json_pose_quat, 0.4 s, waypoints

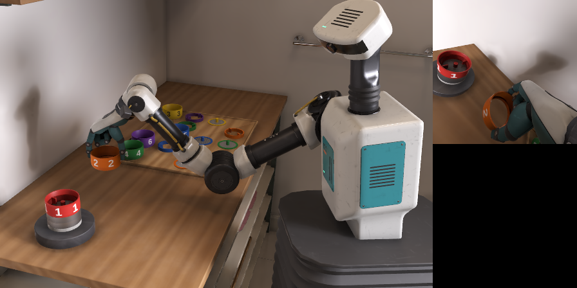R 650 -273 945, 0 -1 -100, 99 -16 0, 53, tips 14 1 125, 15 93 126, 6 45 62, -10 43 56, -22 42 51. Base. Camera 451 944 1543, -8 -90 -42, -100 7 4
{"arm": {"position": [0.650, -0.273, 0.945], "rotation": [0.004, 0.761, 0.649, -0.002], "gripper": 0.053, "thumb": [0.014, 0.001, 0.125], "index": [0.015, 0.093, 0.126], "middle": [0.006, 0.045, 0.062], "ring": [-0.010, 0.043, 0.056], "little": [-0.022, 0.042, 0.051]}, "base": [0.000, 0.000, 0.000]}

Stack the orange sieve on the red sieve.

{"arm": {"position": [0.719, -0.145, 0.961], "rotation": [0.007, 0.615, 0.789, 0.001], "gripper": 0.037, "thumb": [0.016, 0.025, 0.124], "index": [0.016, 0.069, 0.125], "middle": [0.006, 0.044, 0.063], "little": [-0.021, 0.042, 0.051]}}
